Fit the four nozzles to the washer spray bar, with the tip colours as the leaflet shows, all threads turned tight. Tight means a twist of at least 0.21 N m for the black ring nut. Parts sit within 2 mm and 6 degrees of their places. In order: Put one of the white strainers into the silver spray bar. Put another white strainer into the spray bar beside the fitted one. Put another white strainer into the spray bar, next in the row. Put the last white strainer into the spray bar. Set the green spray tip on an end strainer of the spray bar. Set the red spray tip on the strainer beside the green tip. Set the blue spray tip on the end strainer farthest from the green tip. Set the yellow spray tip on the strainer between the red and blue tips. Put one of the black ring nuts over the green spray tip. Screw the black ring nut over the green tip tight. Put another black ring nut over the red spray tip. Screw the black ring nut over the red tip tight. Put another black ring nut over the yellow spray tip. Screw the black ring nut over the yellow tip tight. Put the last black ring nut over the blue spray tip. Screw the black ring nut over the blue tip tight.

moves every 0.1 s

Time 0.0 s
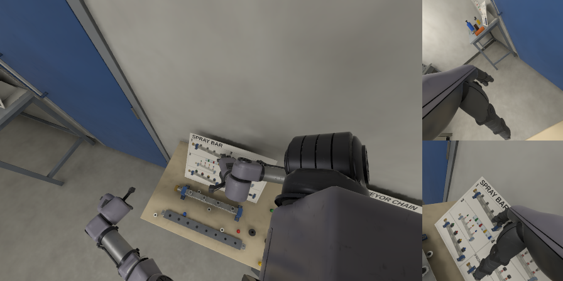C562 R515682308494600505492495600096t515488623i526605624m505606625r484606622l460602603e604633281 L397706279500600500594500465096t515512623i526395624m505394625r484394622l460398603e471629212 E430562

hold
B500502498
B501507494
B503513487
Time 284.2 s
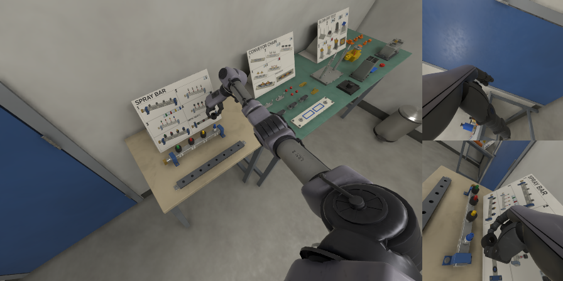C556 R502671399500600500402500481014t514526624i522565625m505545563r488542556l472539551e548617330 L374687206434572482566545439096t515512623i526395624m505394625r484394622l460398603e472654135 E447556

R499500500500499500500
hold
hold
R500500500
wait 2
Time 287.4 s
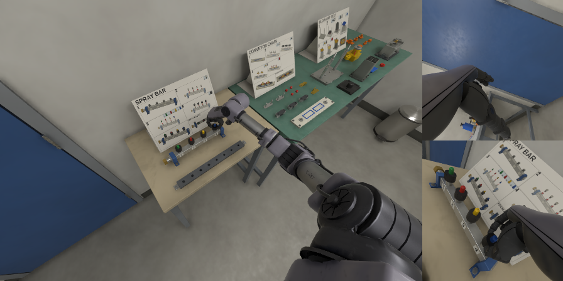C556 R504678390500600499414501550013t515527624i522564625m505545563r488543556l472540551e573631314 L375681206434573481566545439096t515512623i526395624m505394625r484394622l460398603e474648135 E447556

R503501501501553500500
R503501501501554500500
R504501500501555499500
R504501500500555499500
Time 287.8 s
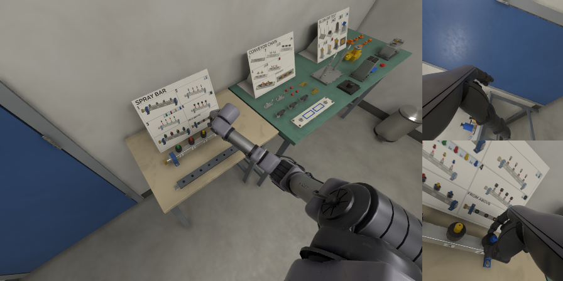C556 R504684389499600500475500597013t515527624i522565625m505545563r488543556l472540551e562647303 L373686206433572482566545439096t515512623i526395624m505394625r484394622l460398603e472654135 E447556

R504501499500554499500t501513497i499486496
R504501499500554498500
R503501498500553498500
R503501497499553498500
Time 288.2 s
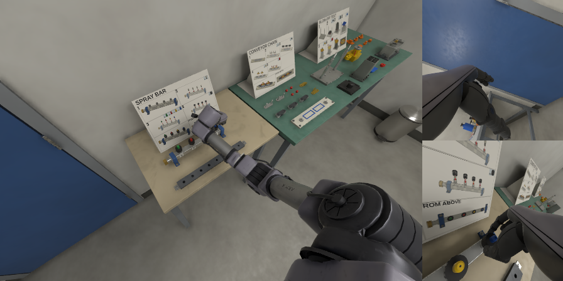C556 R504684389498600500542501591013t516526624i522565625m505545563r488543556l472540551e541646301 L373686206433572482565545439096t515512623i526395624m505394625r484394622l460398603e472654135 E447556

R503501497499554498500
R502501497499552498500
R502501496499546499500
R502501496499537499500
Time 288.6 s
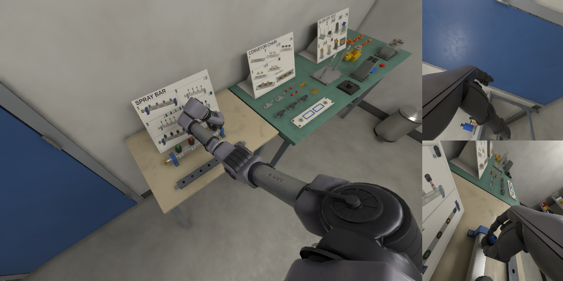C556 R504684389499600501596501529014t515526624i522564625m505545563r488543556l472540551e521631310 L373686206433572482565545439096t515512623i526395624m505394625r484394622l460398603e472654135 E447556

R502501496499522499500
hold
Rt499515496i499488496
hold
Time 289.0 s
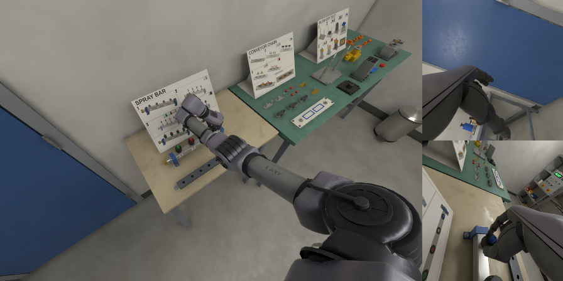C556 R504684389500600501599500510014t516525624i522564625m505545563r488543556l472540551e516623314 L373687206434572482566545439096t515512623i526395624m505394625r484394622l460398603e472654134 E447556

R501501497499499500500t499511497i499491497
R501500497499495500500t500504499i500497499
R501500498499490500500t501500500i500501500
R501500499499481500500t500499500
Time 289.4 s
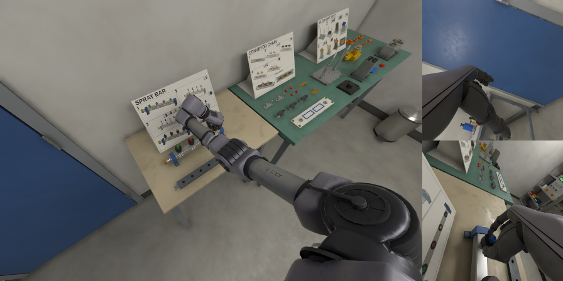C556 R504683389500600500598500521016t517524625i522566625m505545563r488543556l472540551e517626313 L373686206434572482566545439096t515512623i526395624m505394625r484394622l460398603e472654134 E447556

R501500500499472500500
R501500500500461500500t499499500i500500499
R501500501500453501500t500498500i500502500
R501501501500449501500t500497500
